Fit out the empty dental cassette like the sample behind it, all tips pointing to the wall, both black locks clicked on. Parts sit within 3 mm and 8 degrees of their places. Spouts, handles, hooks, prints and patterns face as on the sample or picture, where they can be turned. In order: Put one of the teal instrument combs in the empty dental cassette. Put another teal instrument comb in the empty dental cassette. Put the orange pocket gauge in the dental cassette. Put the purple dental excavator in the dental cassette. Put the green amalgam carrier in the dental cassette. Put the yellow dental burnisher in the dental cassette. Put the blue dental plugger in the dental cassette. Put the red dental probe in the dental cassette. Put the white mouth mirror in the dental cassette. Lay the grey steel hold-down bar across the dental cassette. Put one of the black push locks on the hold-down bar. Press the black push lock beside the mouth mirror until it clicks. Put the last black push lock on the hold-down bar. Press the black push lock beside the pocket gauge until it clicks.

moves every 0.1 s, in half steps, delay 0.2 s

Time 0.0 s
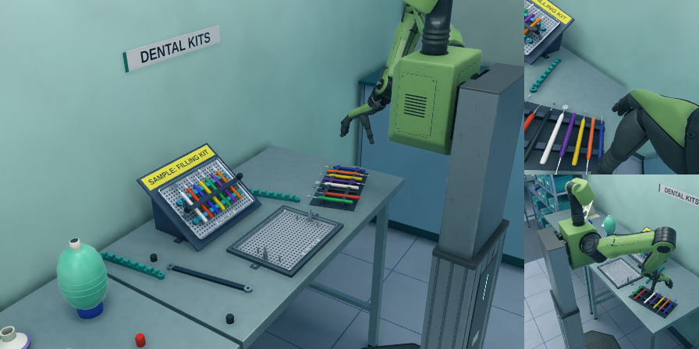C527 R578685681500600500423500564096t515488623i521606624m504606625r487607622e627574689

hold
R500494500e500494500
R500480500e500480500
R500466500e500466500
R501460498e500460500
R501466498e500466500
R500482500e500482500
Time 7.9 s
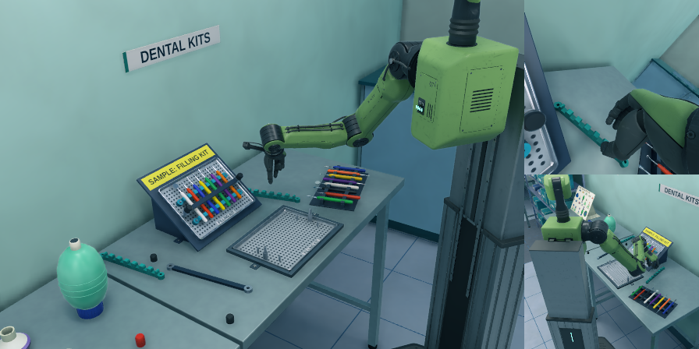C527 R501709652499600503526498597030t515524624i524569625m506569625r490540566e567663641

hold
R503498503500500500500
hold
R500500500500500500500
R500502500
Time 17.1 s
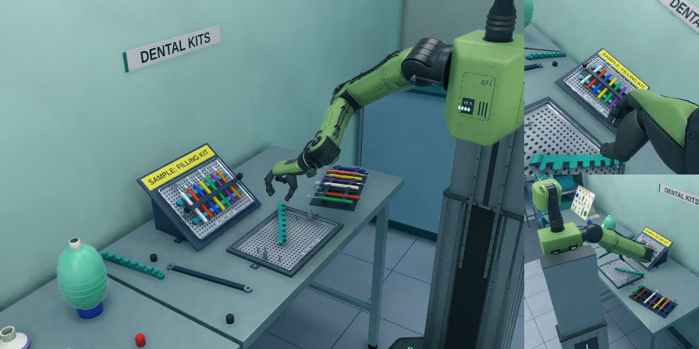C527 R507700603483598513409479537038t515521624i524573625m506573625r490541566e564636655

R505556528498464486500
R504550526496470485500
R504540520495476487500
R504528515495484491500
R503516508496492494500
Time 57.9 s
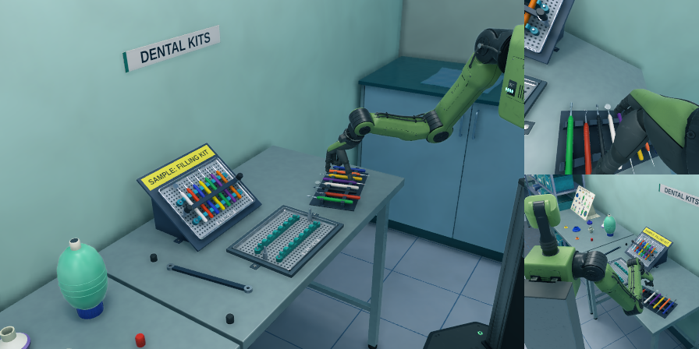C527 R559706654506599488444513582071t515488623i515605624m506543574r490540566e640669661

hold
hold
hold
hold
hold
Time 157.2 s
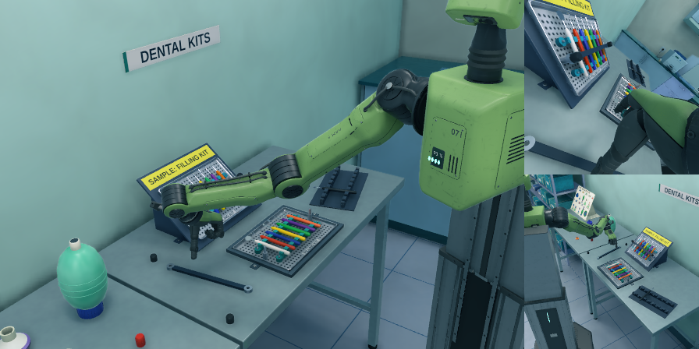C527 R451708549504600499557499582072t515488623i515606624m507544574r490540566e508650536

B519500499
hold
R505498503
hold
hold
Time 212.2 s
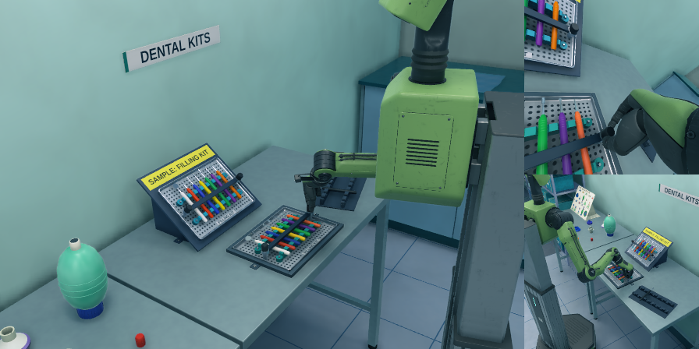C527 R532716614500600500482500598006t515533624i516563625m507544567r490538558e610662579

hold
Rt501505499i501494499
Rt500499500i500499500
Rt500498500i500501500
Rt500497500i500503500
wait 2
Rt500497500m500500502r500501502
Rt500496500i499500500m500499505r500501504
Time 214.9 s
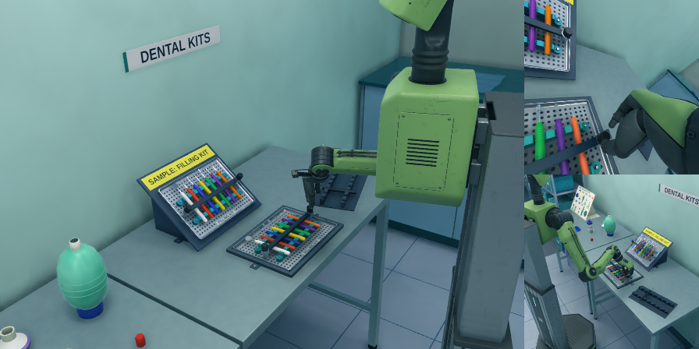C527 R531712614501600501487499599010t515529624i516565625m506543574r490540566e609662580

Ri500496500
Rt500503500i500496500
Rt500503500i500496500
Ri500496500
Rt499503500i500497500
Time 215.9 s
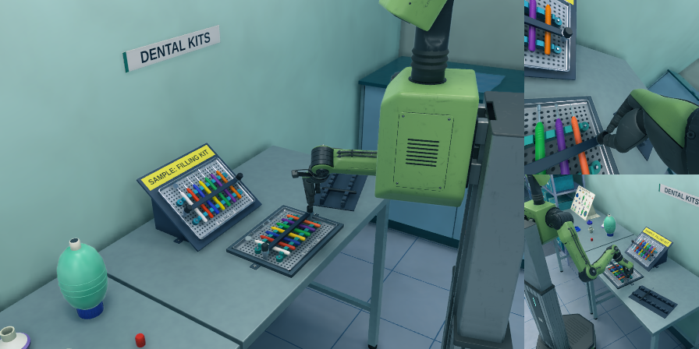C527 R531712614501600501487499599000t515537624i516554625m506543574r490540566e609662580

Rt501508497i501493497m500500497r500500497
Rt500499501i500503501m500500501r500500501
hold
Rm500500502r500500502
R502502501
R502508501500498500500
R504514502500496500500
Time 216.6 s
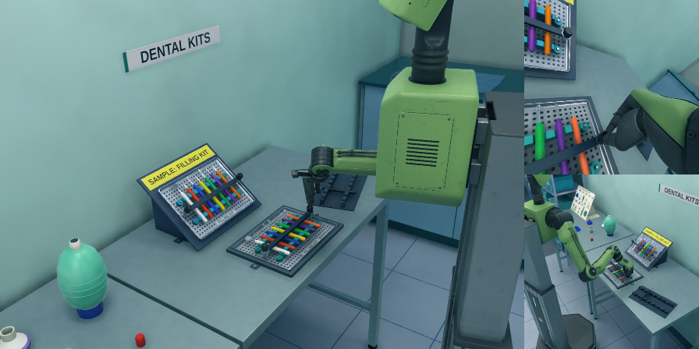C527 R531712614501600501487499599000t515538624i517555626m506543574r490540566e609662580

R506516501
R508516502i499501500
hold
R506516505499500497500
Rt500498501
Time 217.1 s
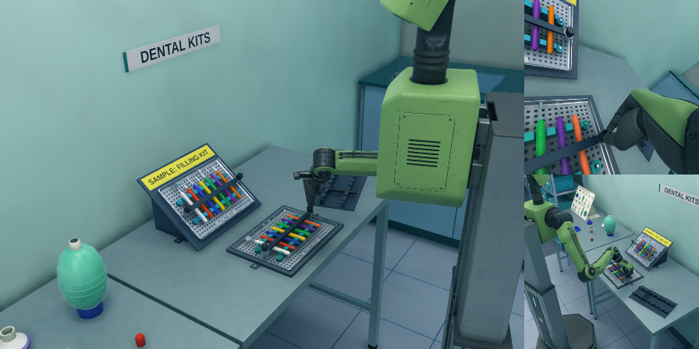C527 R532713614500600501485499599000t515539624i516556626m506543574r490540566e610662580

Ri500499500
R508518506t500497501
R509522509
R513526510
R515530511t500497501
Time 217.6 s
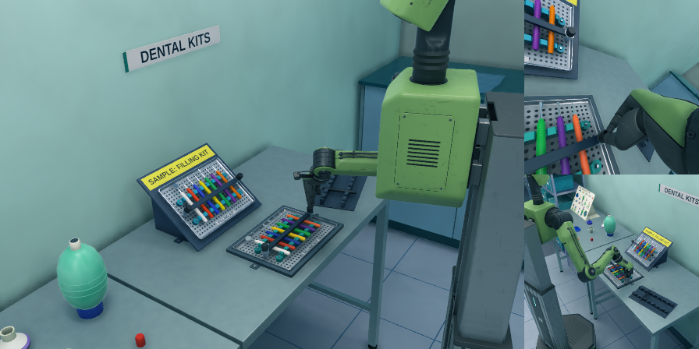C527 R532713614500600501484499599000t515539624i516556626m506543574r490540566e610662580

R515532511
R515532511497502497500t500496501
hold
hold
R511522509
R506510507498504495500t500495502
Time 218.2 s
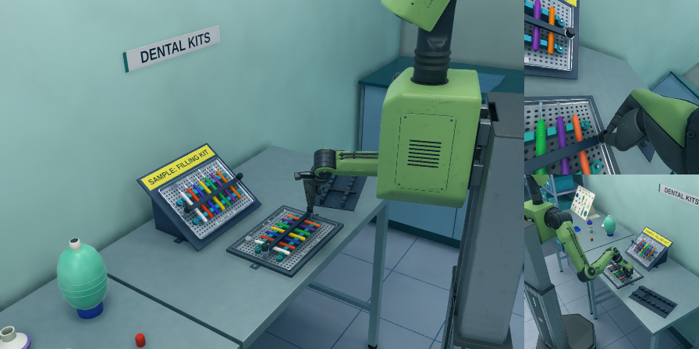C527 R532713614499600501484499599000t515539624i516556626m506543574r490540566e610662580

R502500505497506497500
R499492502
R500492500500502500500i500501500
Rt500498501
Rt500502499
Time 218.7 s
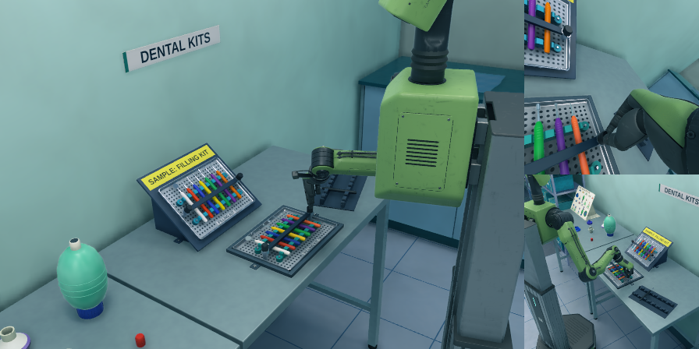C527 R531713615501600501487500599000t515535625i516555626m506543574r490540566e609662580

Rt500503499
Rt500500499i499504500
R500500500t500490499i499512500
Rt500489500i499512500
hold
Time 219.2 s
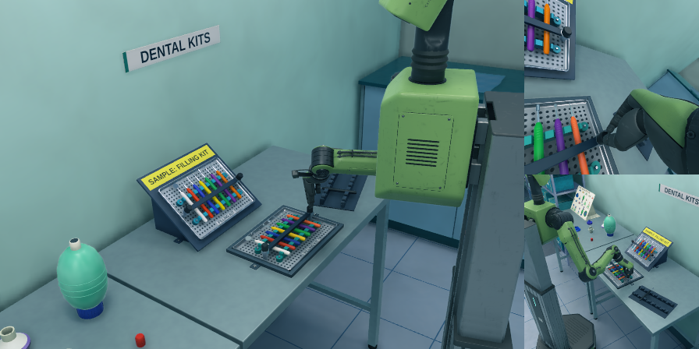C527 R532712615500600501487499599000t515536625i516557625m506543574r490540566e609662580

Rt500496500
hold
hold
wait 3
R500508500500498500500
R498518499497496501500
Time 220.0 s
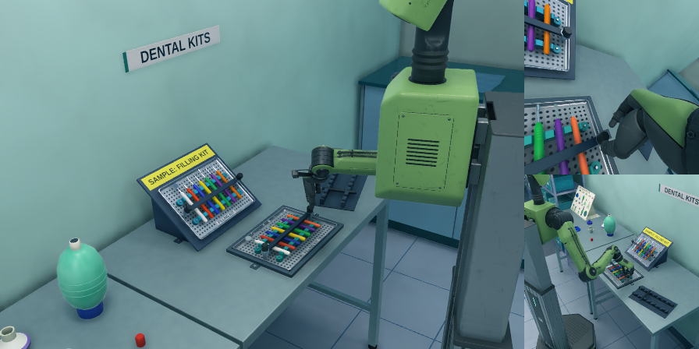C527 R531712615500600501487499599015t515525624i515568625m506543574r490540566e609662580

R499522497497494501500
R499518497499494502500
R500512500500496500500
R500504500
hold
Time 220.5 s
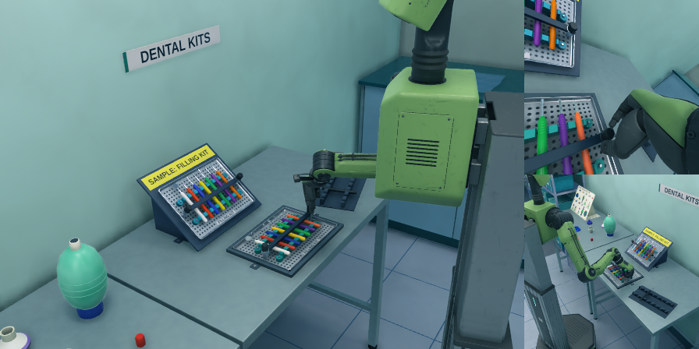C527 R531716614500600499483501599015t515525624i515568625m506543574r490540566e610663579

hold
Rt500504500i500496500
Rt500505500i500495500
Rt500505500i500495500
Rt500504500i500495500
Rt500504500i500495500
Rt500501499i500498499
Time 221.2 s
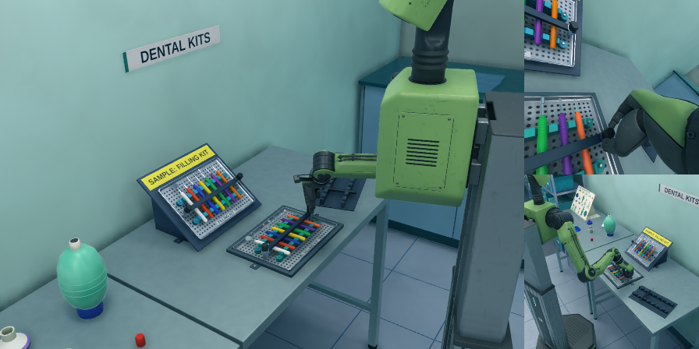C527 R531716614500600499483501598008t515530625i515563626m506543574r490540566e610663579

Rt500501499i500498499m500500499r500500499
Rm500500498r500500498
hold
Rt500502500
Rm500500499
hold
R500496500500502500500r500500499
R500492500
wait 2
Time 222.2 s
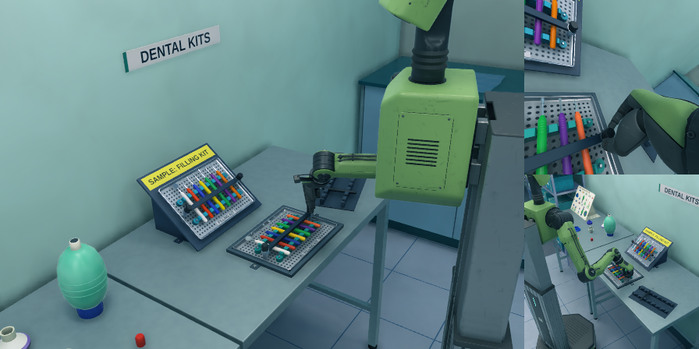C527 R531716615500600499484501599009t515530624i515563625m506544572r490540564e610663579

hold
Rt500501500i500499500
Rt500499500i500499500
Rt500498500i500502500
Rt500497500i500503500
Rt500496500i500505500
Rt500496500i499506500m500500501r500500501
Rt500498500r500500502
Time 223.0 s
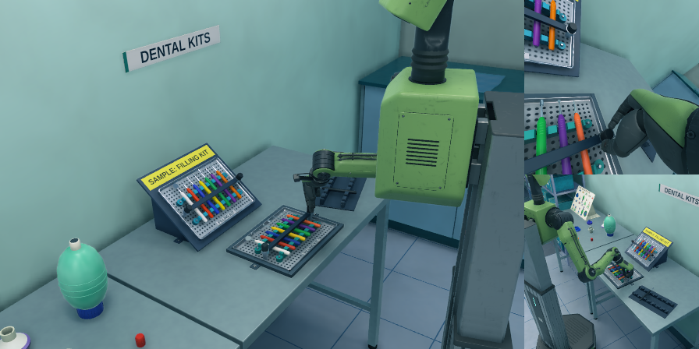C527 R531715615500600500484500599013t515526625i515565626m506544572r490540563e610663579

Ri500502500m500500502
hold
Rr500500501
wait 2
R500484500503500499500t501493500i500507500
R499468497504502500500t501490500i500510500
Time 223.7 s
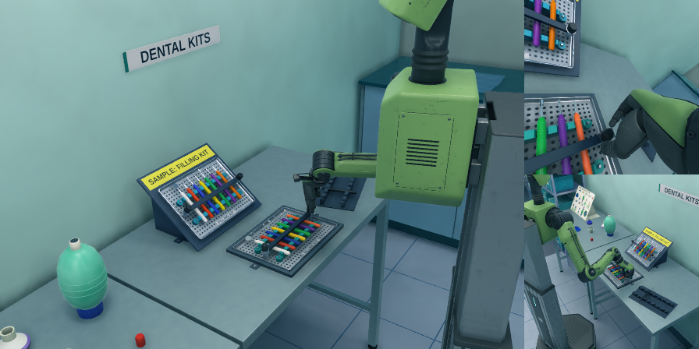C527 R531715615500600500484500599017t515524625i515569626m506544574r490540566e610663579

R500450496507502499500t500491500
R502436490507502499500
R511428472507500499500
R519428454505500498500
R523434449
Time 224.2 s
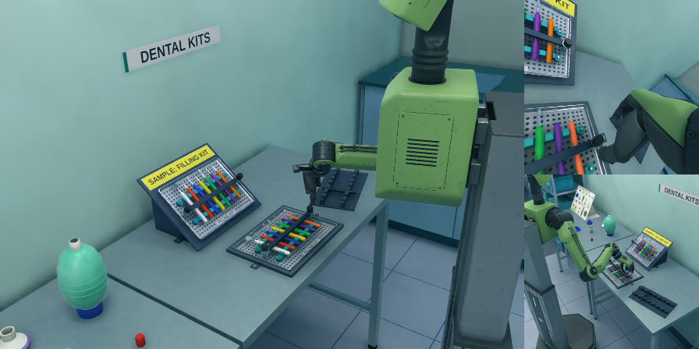C527 R532702612500600505485495599032t515514625i515579626m506544574r490540566e611659583

R522444453
R515458463
R510472474
R504486486
hold
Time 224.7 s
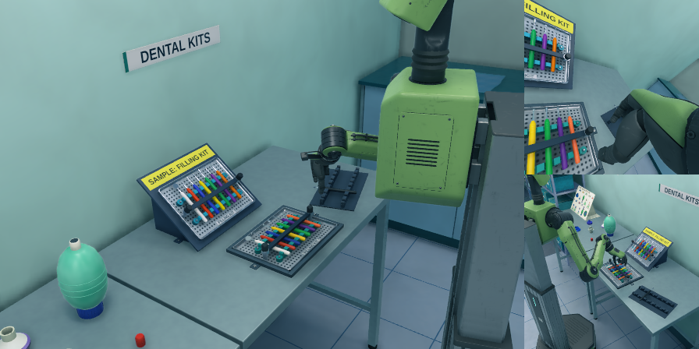C527 R537688601501600507485494599032t515514625i515579626m506544574r490540566e613657585

hold
hold
hold
R500500500
hold
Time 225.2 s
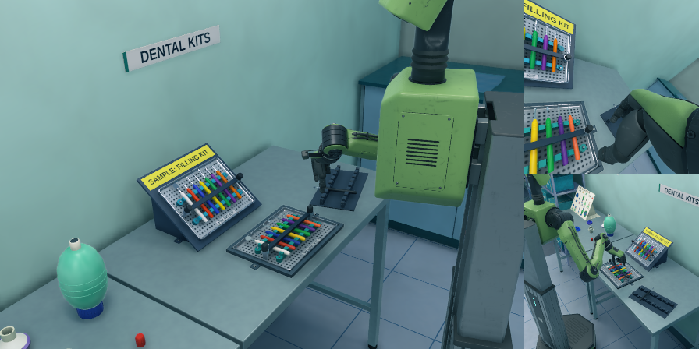C527 R537688601501600506485494599032t515514625i515579626m506544574r490540566e612657585

hold
hold
hold
hold
hold
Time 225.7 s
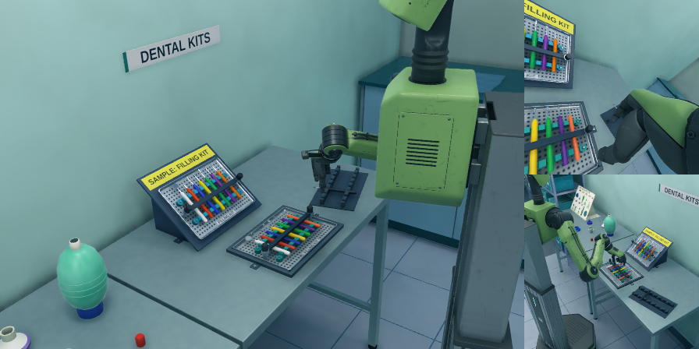C527 R537688601501600506485494599032t515514625i515579626m506544574r490540566e612657585

done
